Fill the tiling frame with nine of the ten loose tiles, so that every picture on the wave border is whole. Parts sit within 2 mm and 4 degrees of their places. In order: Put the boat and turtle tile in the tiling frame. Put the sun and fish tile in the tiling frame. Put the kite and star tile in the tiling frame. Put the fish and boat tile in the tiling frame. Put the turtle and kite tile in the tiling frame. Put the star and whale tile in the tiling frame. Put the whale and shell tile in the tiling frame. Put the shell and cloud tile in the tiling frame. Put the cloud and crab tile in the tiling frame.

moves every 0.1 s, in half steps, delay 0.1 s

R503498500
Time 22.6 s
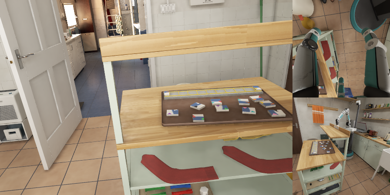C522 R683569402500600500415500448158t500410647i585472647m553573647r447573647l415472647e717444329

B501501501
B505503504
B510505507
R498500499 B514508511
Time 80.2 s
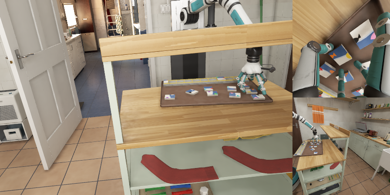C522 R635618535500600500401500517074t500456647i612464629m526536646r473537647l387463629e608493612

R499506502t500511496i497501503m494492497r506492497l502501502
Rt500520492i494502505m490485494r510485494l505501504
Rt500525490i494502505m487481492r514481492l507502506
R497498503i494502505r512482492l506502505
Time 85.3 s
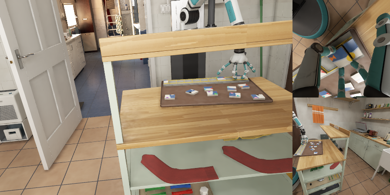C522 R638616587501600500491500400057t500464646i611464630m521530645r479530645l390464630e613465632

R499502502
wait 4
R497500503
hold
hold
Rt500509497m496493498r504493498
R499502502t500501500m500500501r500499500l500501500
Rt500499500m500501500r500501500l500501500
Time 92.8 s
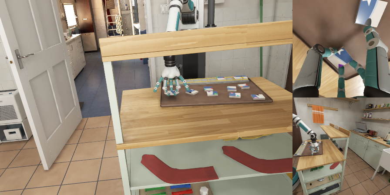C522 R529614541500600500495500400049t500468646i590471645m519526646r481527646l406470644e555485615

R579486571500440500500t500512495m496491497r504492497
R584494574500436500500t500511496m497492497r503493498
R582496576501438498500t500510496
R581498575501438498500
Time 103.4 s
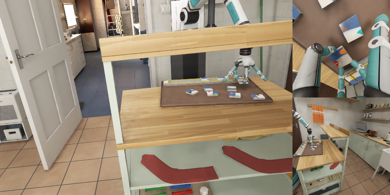C522 R634613559499600500523500597058t500464646i610464632m521531646r478531646l390465632e608474622

R489494528500578500500
R489496528500578500500
R491498529500578500500
R491498529500578500500
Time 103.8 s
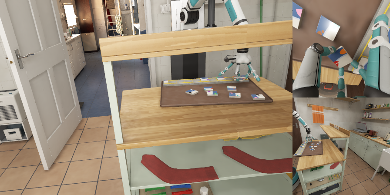C522 R632611565500600500577500564058t500464646i610464632m521531646r478531646l390465632e607469626

R491498529500578500500
R489498528500580500500
R489496528500580500500
R489498528500578500500
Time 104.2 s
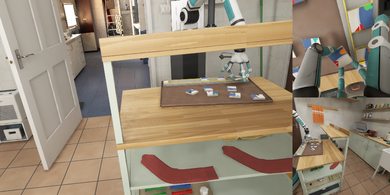C522 R630611570500600500599500516058t500464646i610464632m521531646r478531646l390465632e607467628

R491498529500578500500
R491498529500578500500
R489498528500578500500
R489498528500580500500
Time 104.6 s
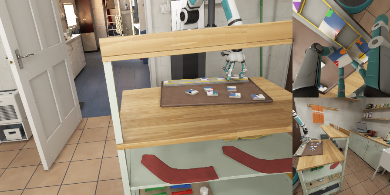C522 R629611576500600500591500458058t500464646i610464632m521531646r478531646l390465632e606464630

R491496526500580500500
R491498529500578500500
R491500529500578500500
R491500526500578500500
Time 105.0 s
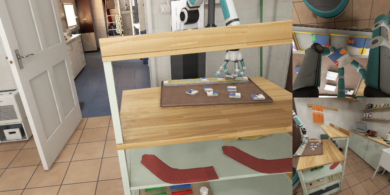C522 R627611582500600500551500414058t500464646i610464632m521531646r478531646l390465632e605462632

R492506525500568500500
R492512522500556500500
R494512516500540500500
R495508509498524499500
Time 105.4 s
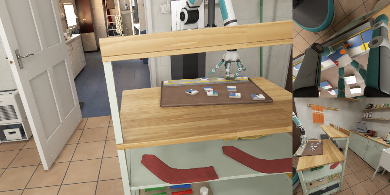C522 R625613587500600500502500400058t500464646i610464632m521531646r478531646l390465632e605461633

hold
R497500503500502500500
hold
hold
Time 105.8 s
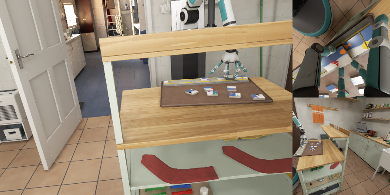C522 R625614588500600500491500400058t500464646i610464632m521531646r478531646l390465632e606462633

hold
R499504502
R499510502
R499510502
R499508502
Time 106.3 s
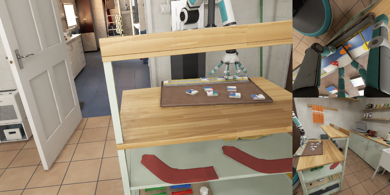C522 R625616588500600500491500400058t500464646i610464632m521531646r478531646l390465632e606463632

R499504502
R497502503
hold
hold
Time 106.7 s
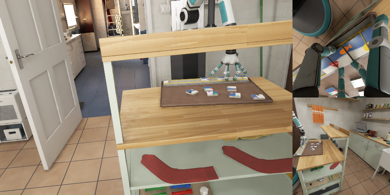C522 R625617588500600500491500400058t500464646i610464632m521531646r478530646l390465632e606463631

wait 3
Rt500507498m497495499r503495499l498499498
R499502502t500499500m500499500r500499500l499500500
Rm500501500r500501500
Rm501501500r499501500l501500501
R499492502t500500499m501501500
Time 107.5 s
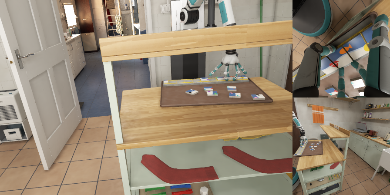C522 R625617588500600500491500400061t500461646i610464632m521532646r478531646l390465632e607464631

R499484502m502501500r499501500
R497474503t500495500m503504500r497504500
R497470503i502500498m503504500l499500499
R499476502i502499498m503503500r497503500l498499498
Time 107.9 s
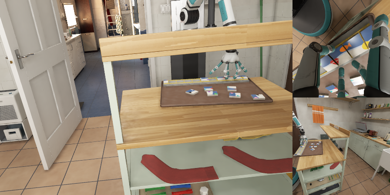C522 R625614588500600500491500400067t500459646i610464632m523534646r476534646l390464632e606462633

R499484502i503499497
R499492502t500499500l497499497
hold
Ri503499497
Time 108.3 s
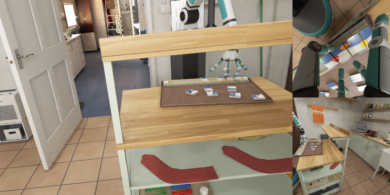C522 R625611588500600500491500400073t500456646i610464632m526536647r474536646l389464631e605460635

Rl497499497
hold
Ri503499497
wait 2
R491498495500506500500t500496500m503503500r497503500
R485498484500516500500t500493500m504505500r496505500
R472498468500530500500
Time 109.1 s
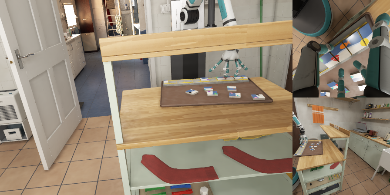C522 R624611587500600500488500401077t500454646i611464631m527537647r473537646l388464630e605460634

R457498455500544500500
R444498439498558499500
R436498430498568499500
R433498424500572500500
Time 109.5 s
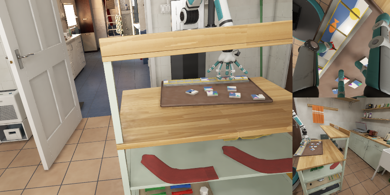C522 R614611575500600500452500412085t500449646i611464631m529541646r470541646l388464630e600462630

R433498424500574500500
R433498424499574502500
R433498424499572502500
R435504426499572502500
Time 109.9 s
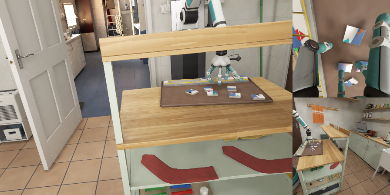C522 R600611558500600500413500451085t500449646i611464631m530541646r470541646l388464630e592468623

R436508427500572500500
R443512435500562500500
R451514447499552502500
R467512464499536502500
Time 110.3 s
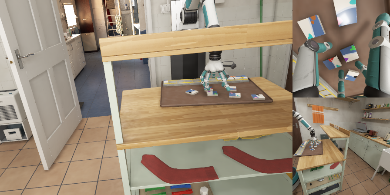C522 R587613543500600501400500499085t500449646i611464631m530541646r470541646l388464630e585477615

R480508480497520500500
R491504492497510500500
hold
hold
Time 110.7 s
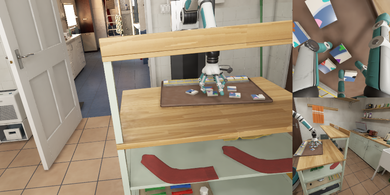C522 R583615539500600500401500514085t500449646i611464631m530541646r470541646l388464630e582482612

hold
hold
R497508503t500503500i502500498m498497500r502498500l499500499
R497516503t500506500m496494500r504495500
R499520502t500509500m494492500r506492500
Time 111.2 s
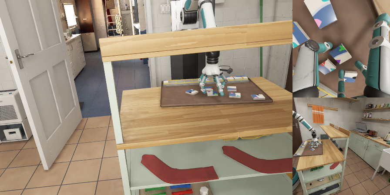C522 R583617539500600500401500514080t500452646i611464631m528538647r472539646l389464631e582483612

R499518502t500511500m494491500r507491500
R497514503t500502500m499498500r501498500
R497506503t500510497i501499499m494492497r505492497l500499500
R499502502t500501500i503499497m499498500r501499500l498499498
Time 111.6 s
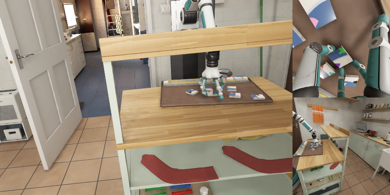C522 R583620539500600500401500514064t500460646i610465632m523532646r476532646l389464631e582485611

Rt500499501m500500501r500500501
Rt500508498i501500499m496494499r504494499l500501500
Rt500519493i498501502m491486495r510487495l504501503
Rt500521491i494502505m490484493r511485493l506502505
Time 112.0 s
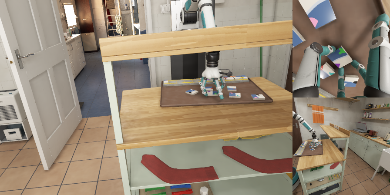C522 R583621539500600500401500514059t500462646i610465632m521530646r478530646l389464631e582485610

Rt500517493i493502505m492487494r508487494l506502505
Rt500517494i493502505m492486495r508486495l506502505
Ri494502504r507487495l506502505
Rt500516495i493502504m493487496r506488496l506502504
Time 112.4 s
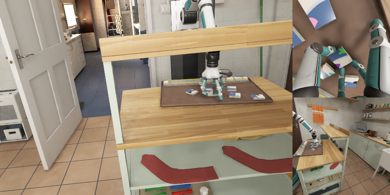C522 R583621539500600500401500514057t500463646i602467638m521529646r480530646l396466637e582485610

Ri493502504l506502504
Rt500515494i505498495l495499496
Ri509497493r506488496l494498495
Ri510497493
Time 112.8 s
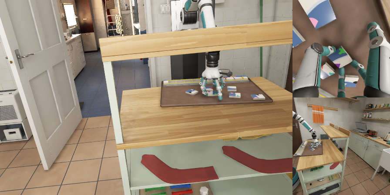C522 R583621539500600500401500514057t500463646i599468639m521530646r479530646l398467638e582485610

Ri510497492l494498495
Rm493488495l493498493
Rl494498494
hold
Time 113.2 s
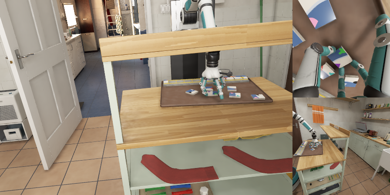C522 R583621539500600500401500514057t500463646i611464630m521529646r479530646l390465631e582485610

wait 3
R499494502
R499486504
R501476511500492500500
R504466520500484500500
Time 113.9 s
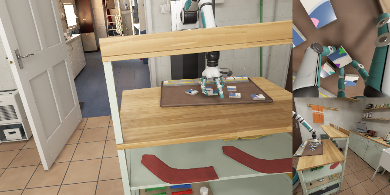C522 R583619539500600500401500513057t500463646i611464629m520529646r479530646l390464630e582484611

R508462533500470500500
R514464551500456500500
R518474568501442498500
R522486579501432498500
